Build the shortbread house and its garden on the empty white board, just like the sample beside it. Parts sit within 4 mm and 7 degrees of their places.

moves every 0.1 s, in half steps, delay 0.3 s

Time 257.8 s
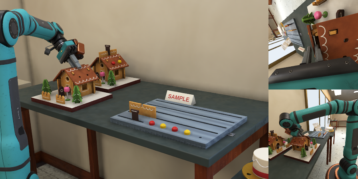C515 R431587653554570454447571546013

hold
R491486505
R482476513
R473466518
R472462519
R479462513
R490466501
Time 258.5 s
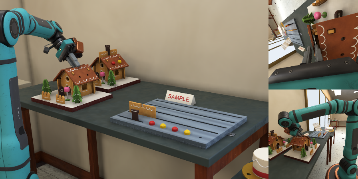C515 R429585655554570454447571546013

R509474479
R525480458501500502500
R543486437503500503500
R557490422505500506500
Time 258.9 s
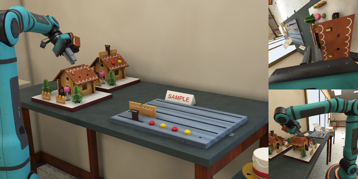C515 R426578657554570454447571546013

R568494410508500506500
R573496404509500508523
R576500398511500509500
R577504399510500512500
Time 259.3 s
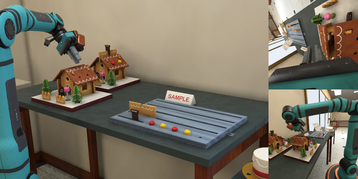C515 R434576646552573455445569547013

R577506399512500514500
R578506401512500514500
R578508401515500514500
R578508401515500514500
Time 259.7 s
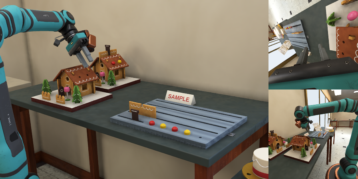C515 R448577628547579460441562552036

R577510402515500514500
R576512402513500515500
R575512403514500517500
R574512406514500517500
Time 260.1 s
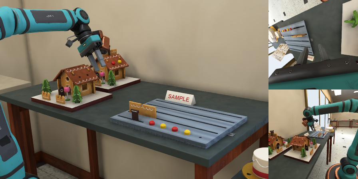C515 R463579610539586467435551557036

R573514407513500515500
R573516407513500515500
R574516406513500515500
R576518405513502515500
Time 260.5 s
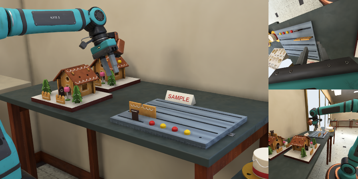C515 R477582592529592475430538561036

R577520403513502515500
R577522403513500515500
R577522403513500515500
R578524404512500513500
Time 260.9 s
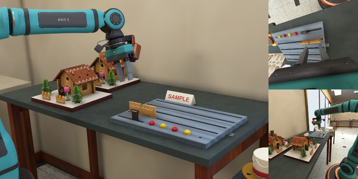C515 R490585575519597483428525564036

R578528404511500512500
R578532404511500512500
R575536404509500513500
R574538405508502512500
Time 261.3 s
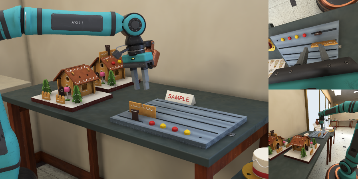C515 R505590558510599492426513566036

R571546411505502509500
R566552417505500506500
R552556435
R538558453
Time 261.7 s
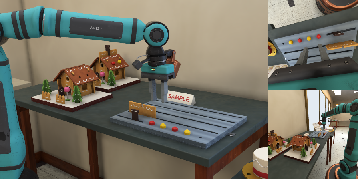C515 R519597540502600498426502567036

R520548474
R508538488
R500522497
R497510500
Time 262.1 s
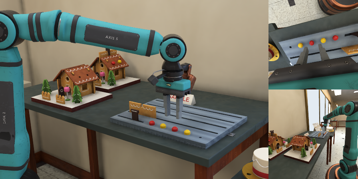C515 R528607529500600501425499566036

hold
hold
hold
hold
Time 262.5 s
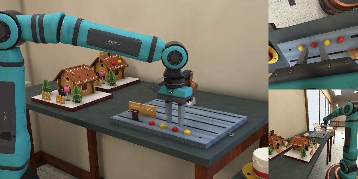C515 R529612528500600500425500566036

hold
R497496503
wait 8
R496506501
R496512501
R497520503
R497522503
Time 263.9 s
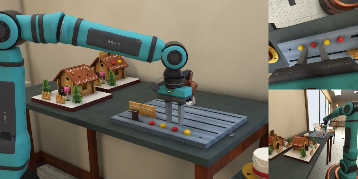C515 R529612528500600500425500566036

R496520501
R497514500
R497506500
hold
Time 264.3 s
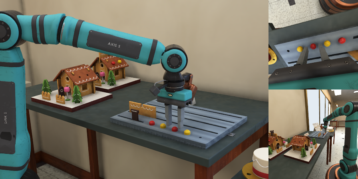C515 R529615529500600500425500566036

hold
R497498500500502500484
hold
hold
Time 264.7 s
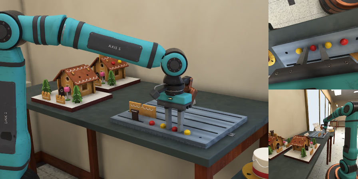C515 R529617528500600500425500566036

hold
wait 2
R499484501
R497470503
R493456507
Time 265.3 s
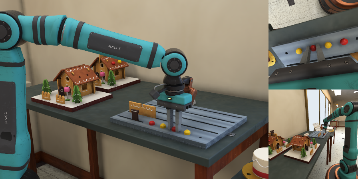C515 R529618528500600500426500567021

R487452515
R473448533501500501500
R458446552504498504500
R441444572507498507500
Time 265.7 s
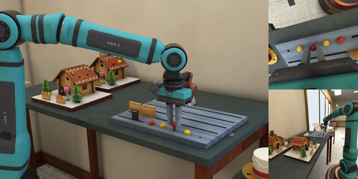C515 R528612529500600500426500567021

R430446584508500509500
R425450593509500510500
R421454597512500513500
R419456599513500515500
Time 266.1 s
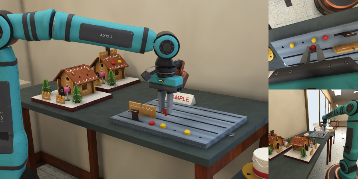C515 R520603539497600503425496566021

R418460600515500516500
R418462600515500516500
R416464602516498518500
R416466601517498519500
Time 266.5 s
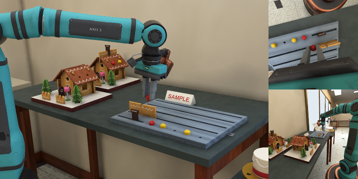C515 R506595557489599509426486566021

R416468601517500519500
R417470602517500520500
R417474602517500520500
R414476602517500520500
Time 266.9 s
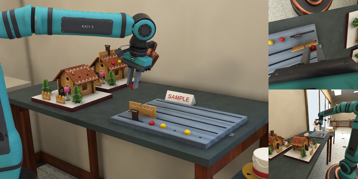C515 R492589575479596518428472563021

R414476602517500520500
R414478602516500518500
R415482604517500517500
R414486602516500515500
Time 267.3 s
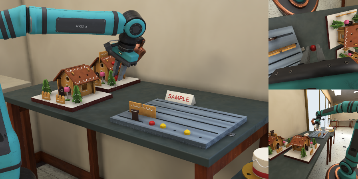C515 R474584596466590528432456559021

R414488602516500515500
R415494600513500515500
R416500599512500514500
R418510594510500512500
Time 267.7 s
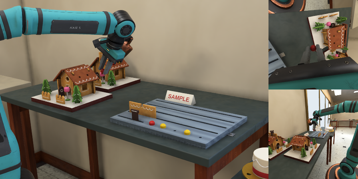C515 R461581613459584535436446555021

R421518586511500509500
R432526572
R445530555
R463530537
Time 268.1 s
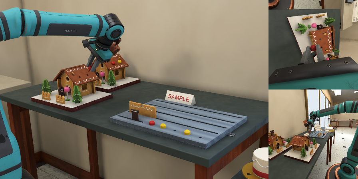C515 R446582630452578540440438551021

R477524522
R488516510
hold
hold
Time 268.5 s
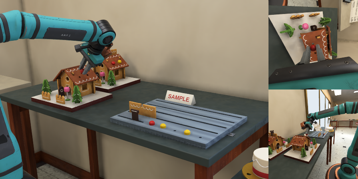C515 R437587640451577541441436550021

hold
hold
hold
hold
R500498497
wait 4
